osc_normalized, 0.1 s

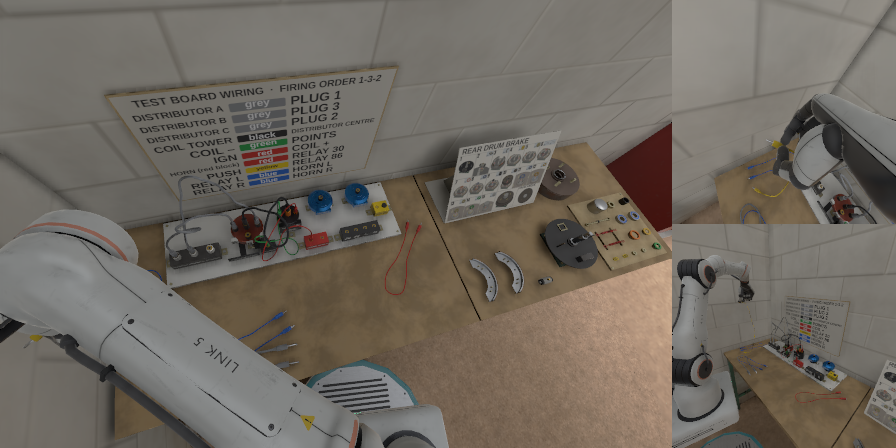R 393 605 475, -27 19 -94, 61 79 -2, 0, tips 25 53 155, 27 78 157, 9 65 89, -15 61 79, -32 59 72. Base. Camera 300 244 989, 42 -14 -89, -9 -99 11

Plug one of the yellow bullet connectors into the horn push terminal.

[-0.012, -0.017, 0.125, 0.013, -0.004, 0.016, 1.00, 0.000, 0.000, 0.000, 0.000, 0.000, 0.000, 0.000, 0.000, 0.000, 0.000, 0.000, 0.000, 0.000, 0.000, 0.000, 0.000, 0.000, 0.000]
